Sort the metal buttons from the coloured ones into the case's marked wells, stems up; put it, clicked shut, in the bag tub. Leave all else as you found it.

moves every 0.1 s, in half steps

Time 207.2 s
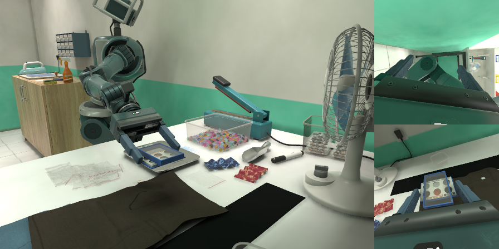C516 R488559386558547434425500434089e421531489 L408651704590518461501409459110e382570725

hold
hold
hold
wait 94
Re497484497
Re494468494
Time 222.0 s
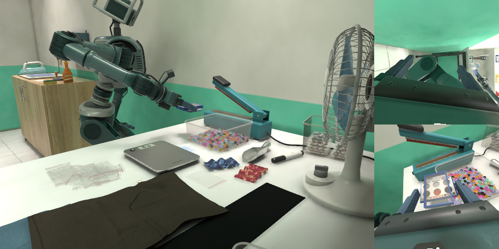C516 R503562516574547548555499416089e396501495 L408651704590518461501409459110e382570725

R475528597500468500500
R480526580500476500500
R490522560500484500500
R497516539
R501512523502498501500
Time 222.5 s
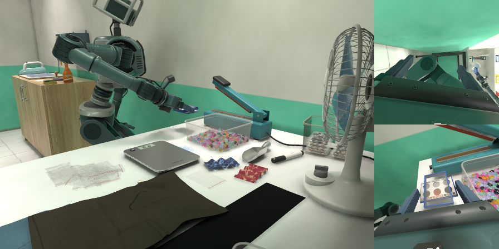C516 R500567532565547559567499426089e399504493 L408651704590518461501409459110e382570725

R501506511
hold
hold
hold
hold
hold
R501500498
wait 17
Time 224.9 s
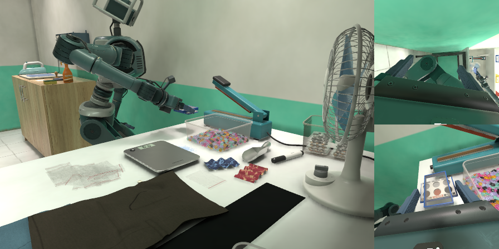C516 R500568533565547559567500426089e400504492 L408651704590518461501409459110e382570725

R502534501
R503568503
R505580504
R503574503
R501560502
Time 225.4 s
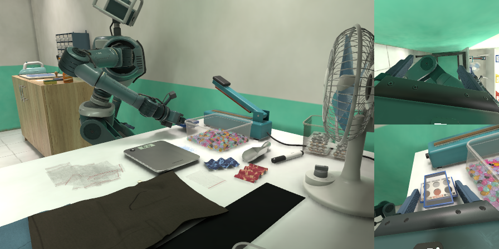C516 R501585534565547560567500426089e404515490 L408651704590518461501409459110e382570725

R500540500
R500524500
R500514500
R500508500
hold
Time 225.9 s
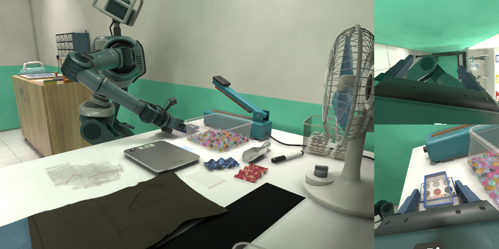C516 R501589534565547560567501426089e406519490 L408651704590518461501409459110e382570725

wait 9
R498506499498500499510
R498506499498500499509
hold
hold
R500504500
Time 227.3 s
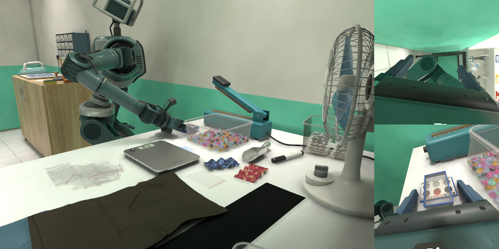C516 R501590534566546560567500426098e405519490 L408651704590518461501409459110e382570725

R500494500
R500486500
R500486500
hold
hold
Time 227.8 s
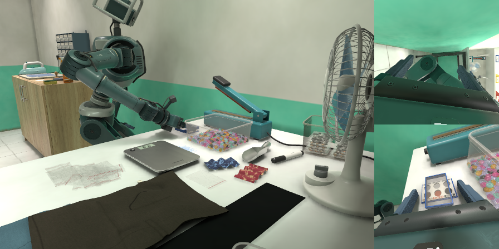C516 R500588534565547560567500426098e405517490 L408651704590518461501409459110e382570725

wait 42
R500498500
R500496500500500500460
R500498500500500500460
R500500500500500500460
R500500500500500500463
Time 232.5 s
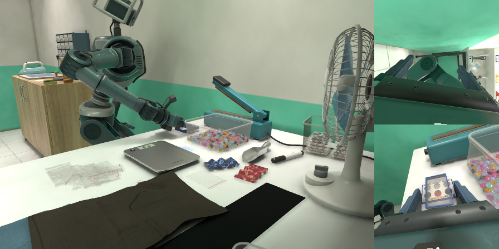C516 R500587534565547560567500426078e405517490 L408651704590518461501409459110e382570725

hold
hold
hold
hold
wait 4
R493488496
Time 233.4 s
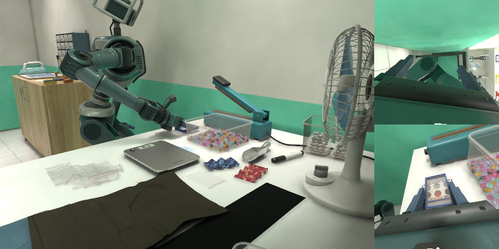C516 R500587534565547560567500426059e405517490 L408651704590518461501409459110e382570725

R481480488
R458486475
R441496461
R430500454e442480526
R429502453
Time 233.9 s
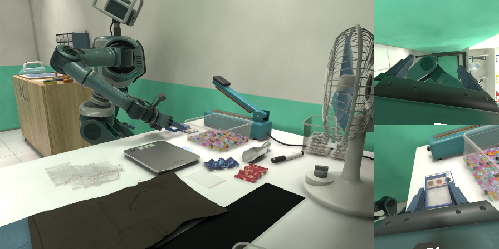C516 R489584526565547559567500426059e394512494 L408651704590518461501409459110e382570725

R432502456
R438506462
R460516473
R481524486
R495520496
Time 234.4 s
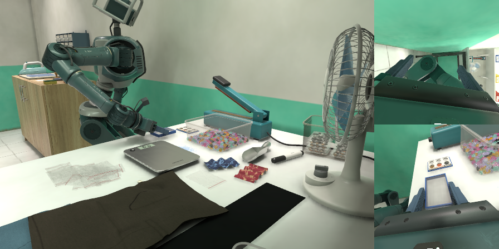C516 R476587518565547560567500426059e386512499 L407651704590518461501409459110e382570725

R500512500500500500513
hold
hold
R500500500
hold
hold
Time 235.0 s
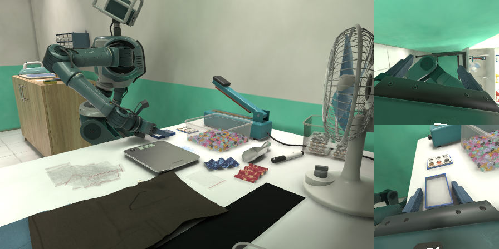C516 R476589518565547560567500426072e386513499 L408651704590518461501409459110e382570725

hold
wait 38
R500480500
R500456500501498504460
R506438506505492518460
R517428512511484533460
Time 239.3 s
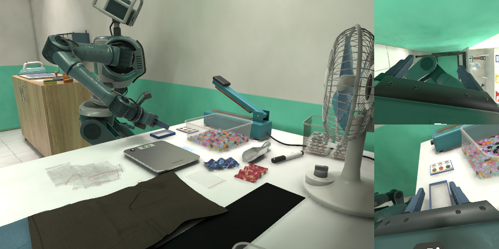C516 R477579518559551563570508429058e387505499 L407651704590518461501409459110e382570725

R528428511509490538460
R533430502502500536460
R538438491497510530464
R545450482494520525500
R549462475494526525500
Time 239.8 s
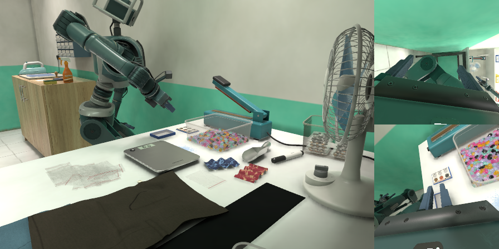C516 R487563517545567559559527424013e401484497 L408651704590518461501409459110e382570725

R548472473497530530500
R549484469498534533500
R548492466496536532500
R548498466496538532500
R550502467496540534500
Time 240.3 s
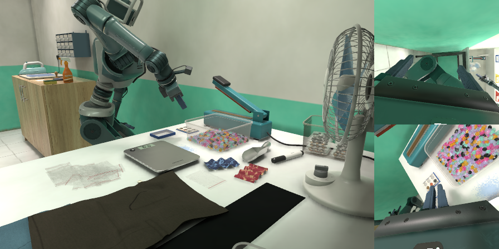C516 R499559509540580545526537411007e417472499 L408651704590518461501409459110e382570725

R552506466493544536500
R556510461490550539500
R558512459490554541500e623462544
R560516462488558540500
R559518464486560540500
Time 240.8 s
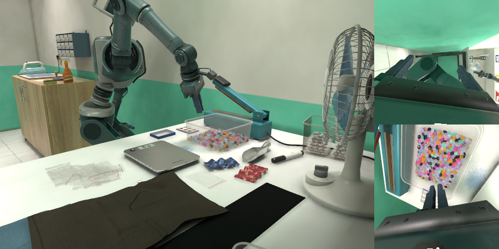C516 R514562499524595521470528409007e447462509 L408651704590518461501409459110e382570725

R554518468484560539500e618506553
R549518469481560536500e602522543
R542516471480556532500e586532534
R527510481486536519500e552524520
R509504492494514506500
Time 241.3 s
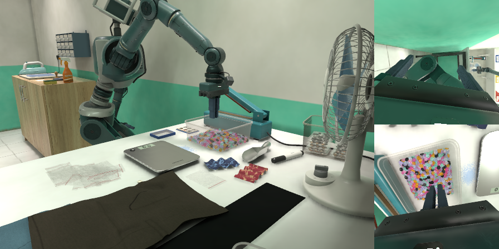C516 R526566492500600500427500432007e472467520 L408651704590518461501409459110e382570725

hold
hold
hold
hold
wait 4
Re486508479
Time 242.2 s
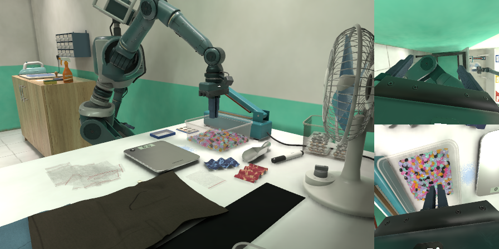C516 R526566491500600499426500433007e472467520 L408651704590518461501409459110e382570725

Re469516457
Re463524449
Re463528449
Re463536449
Re465542450
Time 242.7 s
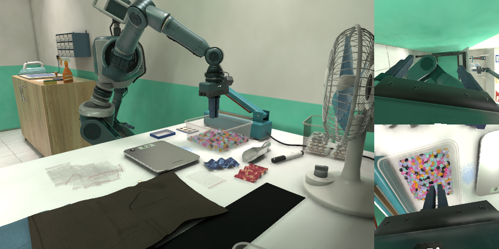C516 R526566492500600500426500433007e463473507 L408651704590518461501409459110e382570725

Re466548452
Re468554455
Re471560458
Re474568461
Re477572466
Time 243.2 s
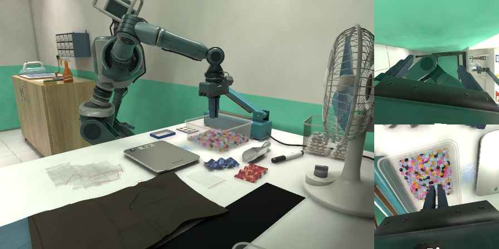C516 R526566492500600500426500433007e454488496 L408651704590518461501409459110e382570725

Re483576472
Re489568480
hold
hold
hold
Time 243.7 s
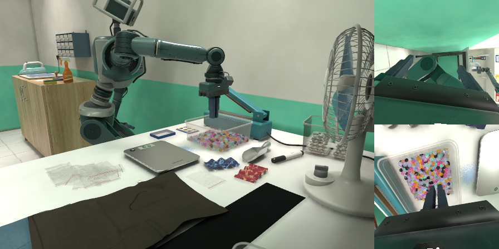C516 R526566492500600500426500433007e452501491 L408651704590518461501409459110e382570725

hold
hold
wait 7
R500536500
R502572501
R500582500
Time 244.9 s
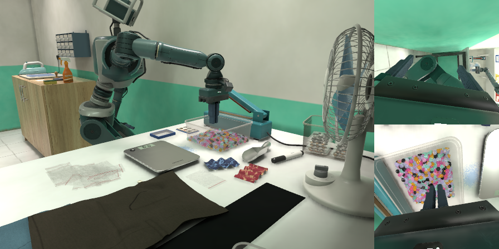C516 R526574492500600500426500433007e453502492 L408651704590518461501409459110e382570725

R502568499
R502548501
R502532501
R499520502
R498518501500500500505
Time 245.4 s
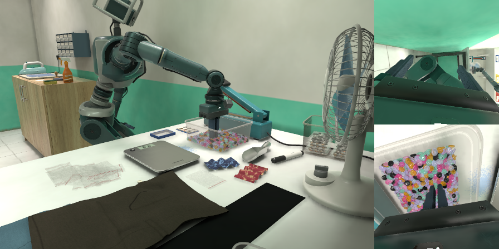C516 R526586492500600500426500433007e457502493 L408651704590518461501409459110e382570725

R499516498
R501514496500500500504
R502510501
R501508504500500500503
R500508500
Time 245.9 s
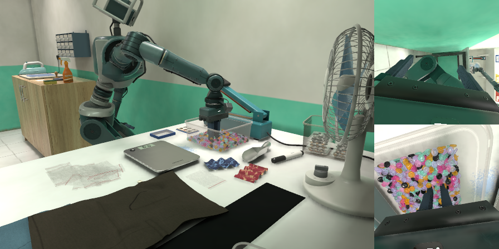C516 R526589492500600500426500433018e458502494 L408651704590518461501409459110e382570725

R499510496
R501510498
R501510504
R499512504
R499512498500500500482
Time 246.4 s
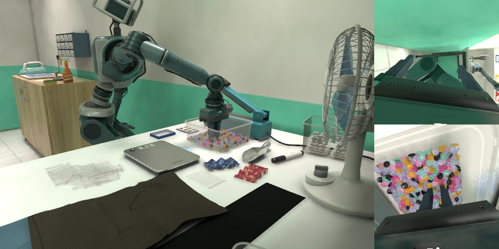C516 R527590492501600500426500433018e459502494 L407651704590518461501409459110e382570725

hold
hold
hold
hold
hold
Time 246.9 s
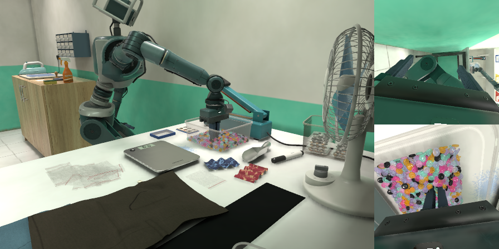C516 R527590492501600499426500432007e459502494 L407651704590518461501409459110e382570725

hold
hold
hold
hold
hold
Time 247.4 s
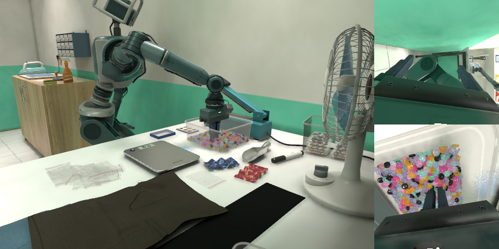C516 R527590492501600499426500432007e459502494 L407651704590518461501409459110e382570725

R494486498
R497464497
R514452502
R532460505
R558478507
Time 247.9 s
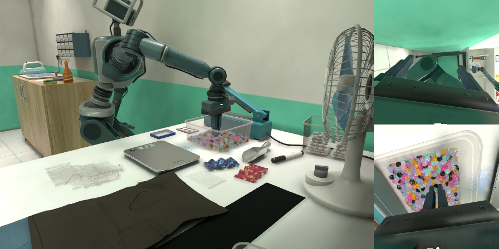C516 R528583492501600500426500433007e459499495 L407651704590518461501409459110e382570725

R576496511
R563514513
R533524508
R510516501
R502504499502500501519
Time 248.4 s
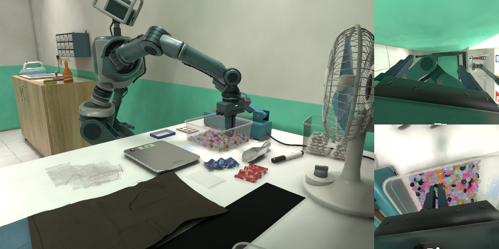C516 R542584494500600499426500433007e474498504 L408651704590518461501409459110e382570725

R501496498
R500498500500500500500
hold
hold
R499498498
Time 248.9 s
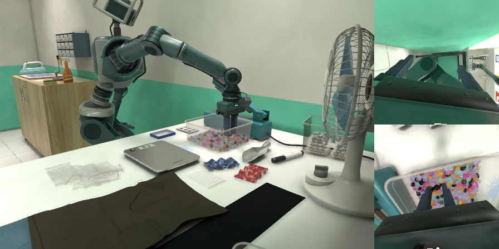C516 R542584494500600500426500433026e474498504 L408651704590518461501409459110e382570725

R498496499
R500496500
hold
hold
hold
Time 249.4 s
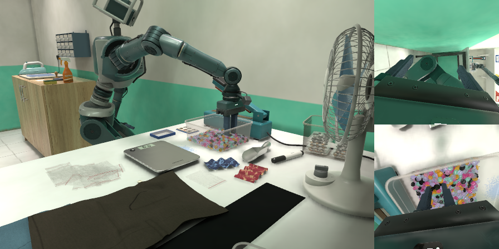C516 R542583494500600500426500433026e474497504 L408651704590518461501409459110e382570725

hold
hold
hold
hold
hold
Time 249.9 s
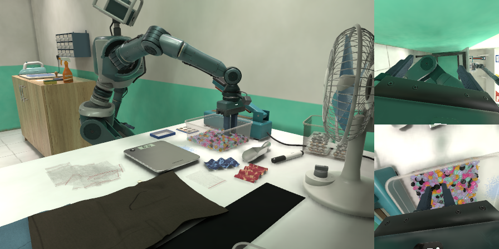C516 R542583494500600500426500433026e474497504 L408651704590518461501409459110e382570725

hold
hold
hold
hold
hold
hold
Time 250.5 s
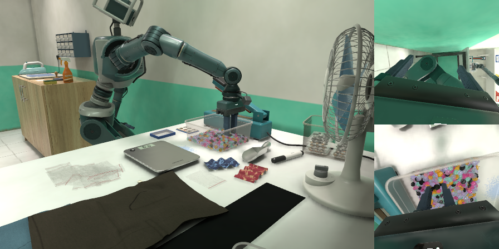C516 R542583494500600500426500433026e474497504 L408651704590518461501409459110e382570725

hold
hold
hold
hold
hold
hold
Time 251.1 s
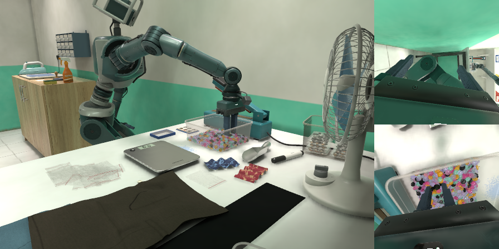C516 R542583494500600500426500433026e474497504 L408651704590518461501409459110e382570725

hold
hold
hold
hold
hold
hold
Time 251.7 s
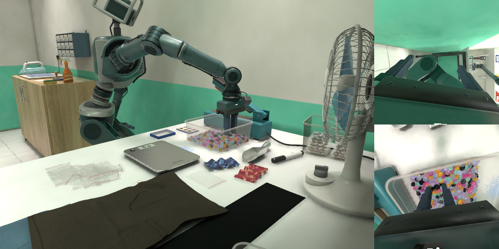C516 R542583494500600500426500433026e474497504 L408651704590518461501409459110e382570725

hold
hold
hold
hold
hold
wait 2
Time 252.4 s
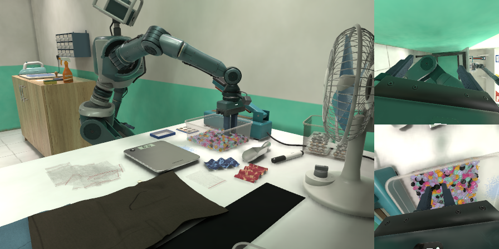C516 R542583494500600500426500433026e474497504 L408651704590518461501409459110e382570725

hold
hold
hold
hold
hold
hold
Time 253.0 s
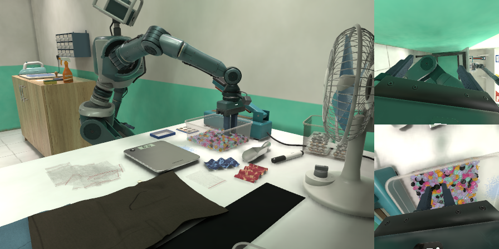C516 R542583494500600500426500433026e474497504 L408651704590518461501409459110e382570725

hold
hold
hold
hold
hold
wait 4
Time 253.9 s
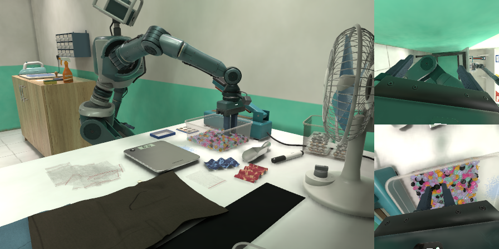C516 R542583494500600500426500433026e474497504 L408651704590518461501409459110e382570725

hold
hold
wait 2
R500494500
R500490500499500502487
R497494503502500513500
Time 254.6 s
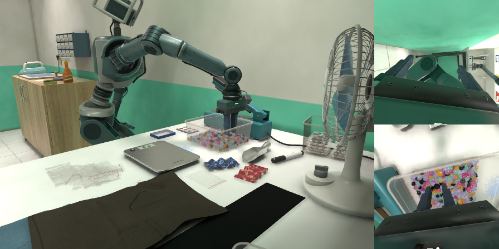C516 R542582494499600500426500433025e474497504 L408651704590518461501409459110e382570725

R494502506504500522500
R496510507504500516500
R497514503
R498512501
R498510499500500500487
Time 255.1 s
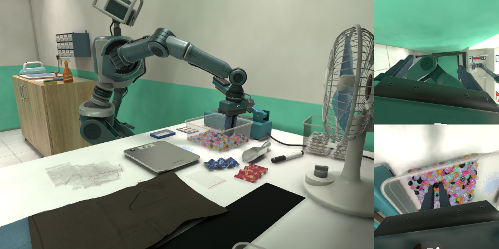C516 R541584495489599502426493433013e479499508 L408651704590518461501409459110e382570725

R500506500
hold
hold
R500496500
R498478501
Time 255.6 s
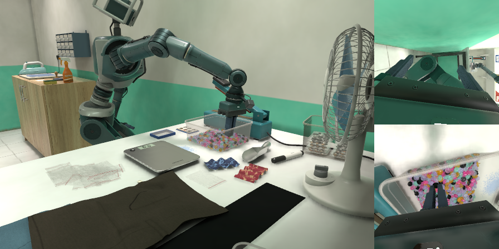C516 R541584495489599502426493433007e480499508 L408651704590518461501409459110e382570725

R494460505
R482450518501500498500e465472479
R469450534502500499500e447474467
R458450548505500497500
R453450552507500498500
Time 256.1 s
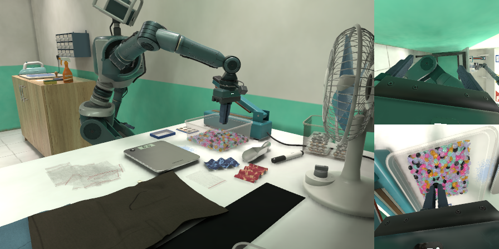C516 R536573500491600503426495433007e469493501 L408651704590518461501409459110e382570724

R450450556507500498500
R453452552505500497500
R469470532
R488490511502500501500
hold
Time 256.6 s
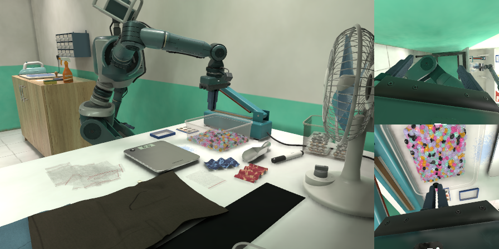C516 R526563512493600507426500433007e457493495 L407651704590518461501409459110e382570724

hold
R500498500
hold
hold
hold
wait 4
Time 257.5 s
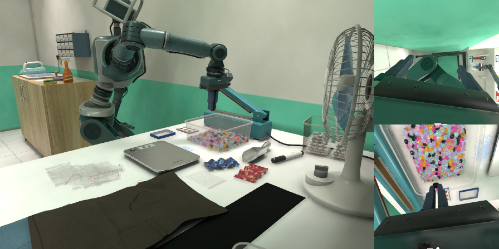C516 R526563512493599508426500433007e457493495 L408651704590518461501409459110e382570724

R491524483502500501500
R482548463503500503500
R479560454505500504500
R478560456505500504500
R477558458505500506500
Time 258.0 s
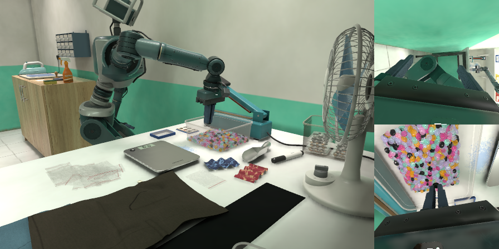C516 R522574503491599511426500433007e454501492 L408651704590518461501409459110e382570724

R479558460503500505500
R487548473
R495536490
R501516498500500500500
R500502500500500500519
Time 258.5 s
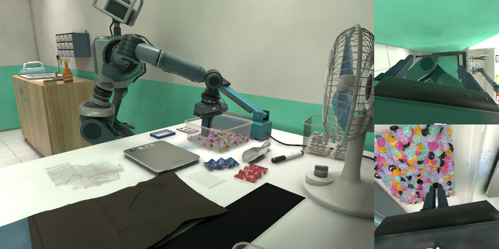C516 R519585498488599512426500433007e455504492 L408651704590518461501409459110e382570724

R500498500
hold
hold
hold
R500496500
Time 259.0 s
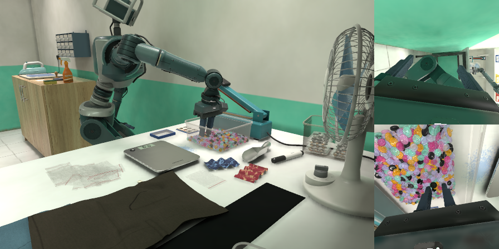C516 R519585498488599512426500433026e455504492 L408651704590518461501409459110e382570724

R500494500
hold
hold
hold
hold
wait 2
